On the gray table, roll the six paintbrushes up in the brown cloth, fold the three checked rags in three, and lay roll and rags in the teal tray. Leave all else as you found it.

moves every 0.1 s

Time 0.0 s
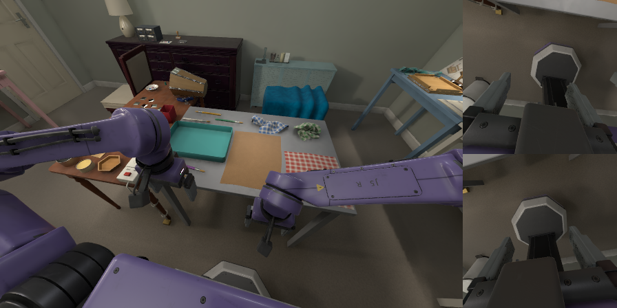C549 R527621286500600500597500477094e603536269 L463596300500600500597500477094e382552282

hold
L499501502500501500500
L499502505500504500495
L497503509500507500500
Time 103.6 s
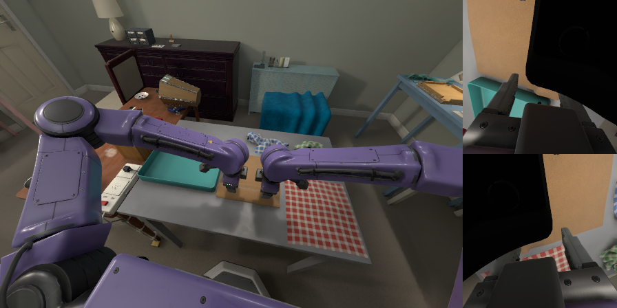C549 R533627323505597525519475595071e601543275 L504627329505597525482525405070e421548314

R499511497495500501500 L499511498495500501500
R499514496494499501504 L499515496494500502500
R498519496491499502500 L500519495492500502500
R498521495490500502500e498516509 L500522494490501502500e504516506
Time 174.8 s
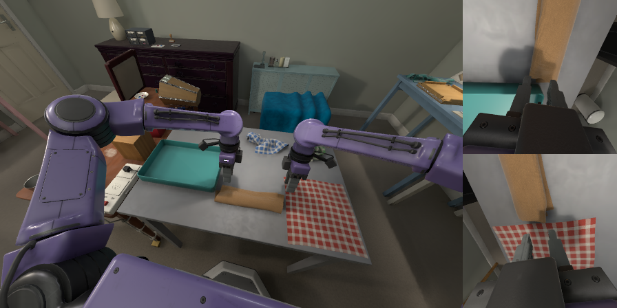C549 R555624320496597477517523596029e607544272 L499624330496597477483476404030e425548315

R522493478505500499500 L530494479505501499500e519494502
R525493476505501499500 L533493477505501499500
R525493475505501499500e527499466 L534492477505501499500
R525492475504501499500e526502465 L533492477505500499500
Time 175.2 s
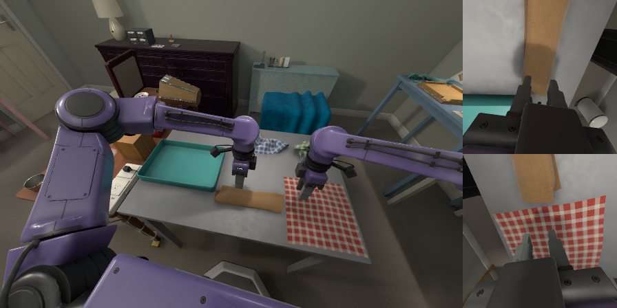C549 R564622312496599483518517597029e616542261 L510622323497598483482482403030e432545316

R525492475504501499500 L533492477505500499500
R525492475504501499500 L533493476505501499500
R525493475504501499500 L533494476504501499500
R525496475504500499500 L533495476504501499500e530493497
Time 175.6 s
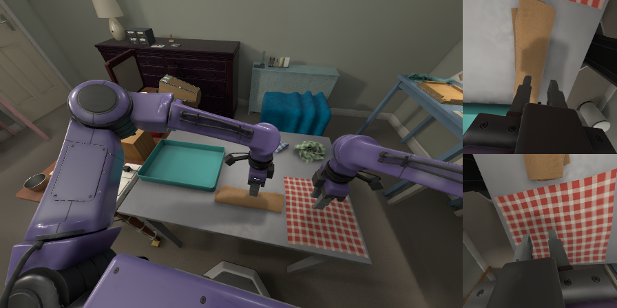C549 R573619304497599489519511597029e624544248 L522619314497599489481488403030e442540314

R524498476504500499500 L533497476504500499500e530495496
R523501477503500499500 L533501475504500499500e531496495
R522503477503500499500 L532503475503500499500e533497494
R521506478502499499500 L532506474503500499500e533498493
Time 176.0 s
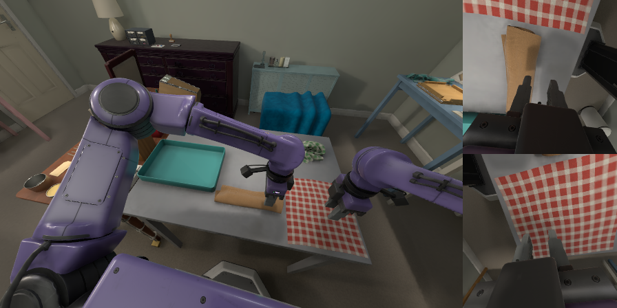C549 R581619295498600494519507598029e631550234 L534619306498600493481493402030e454539313

R521508478502499499500 L531507474502499499500e533500492
R521509479502499499500 L531509474502499499500e534501491
R520509479502499499503 L531509474502499499500e534503490
R520509479 L531509474502499499500
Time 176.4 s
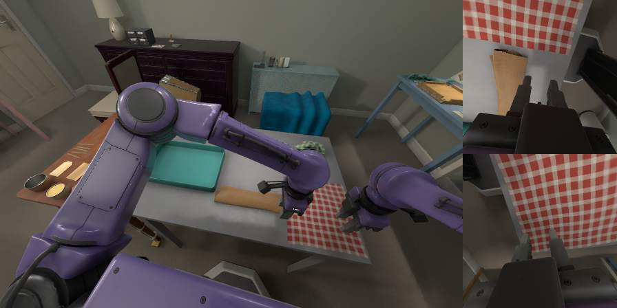C549 R588623288499600496518504598032e635560221 L545623297499600496482495402030e466539310

R520509479502499499500 L531509474502499499500
R520509479 L531509474502500499500
R520509479502500499500 L531509474502500499503
R518508481502500499500 L528508477502500499500
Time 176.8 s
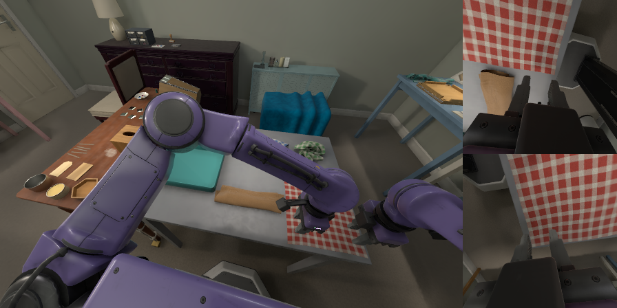C549 R595626281499600499518501598032e634576209 L556626288499600498482498402033e478540304

R515507484 L523507480502499499500e524507487
R512505488 L517505485
R508504491500499499500 L513504489
R505502495 L507502494501500499500
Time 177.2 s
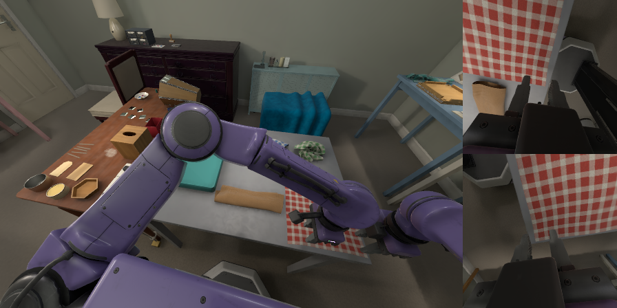C549 R599628276500600500517500599032e631587200 L562628283500600500483500401033e485542300

hold
hold
hold
hold
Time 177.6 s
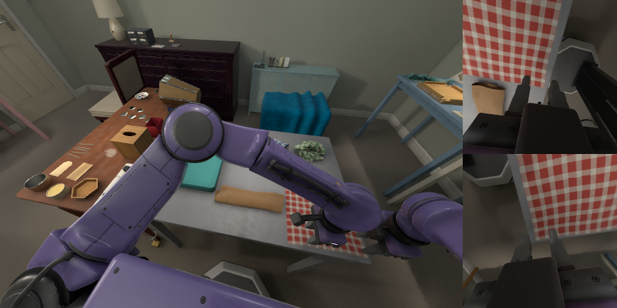C549 R600628276500600500517500599032e631588199 L562628282500600500483500401033e486542300

R500503500 L500503501
R500507500 L501506501
R500512500 L501511501
R500515501 L501515502500500500497
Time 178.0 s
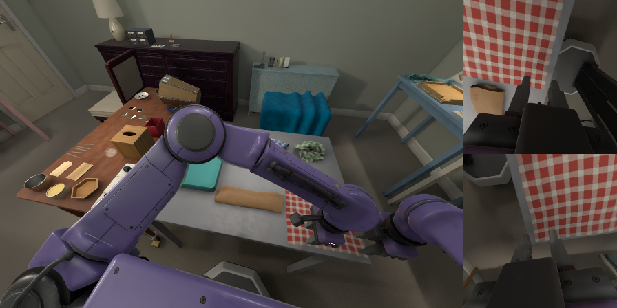C549 R600630276500600500517500599032e631588199 L563630282500600500483500401032e487543300

R499520501500501500500 L500520502500500500497
R499523501 L500523503
R499522501 L500522502e503516505
R500519501500500500497 L500519503e502518507
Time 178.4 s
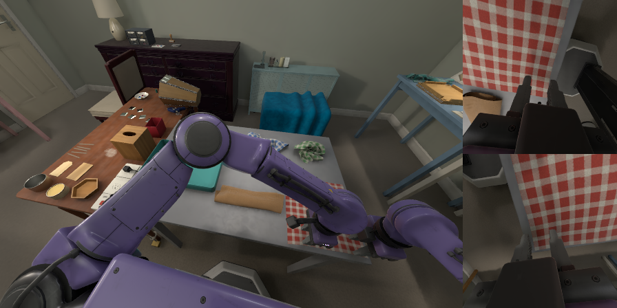C549 R600638277500600500518500598032e630589199 L563638283500600500483500401030e488547300

R500515501 L500515501
R500512501 L500511501
R500509500 L500509500
R500508500 L500509500e500511504
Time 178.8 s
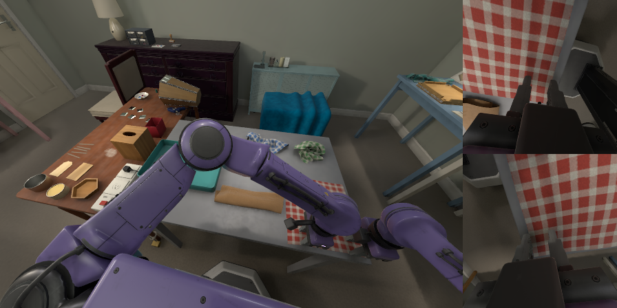C549 R600642277500600500517500598029e630590199 L563642284500600500483500401030e489551302

R500507500 L500508500e499512505
R500507500 L500507501499500500500e498513506
R500505500 L500504501e499509504
R499503500 L500503500
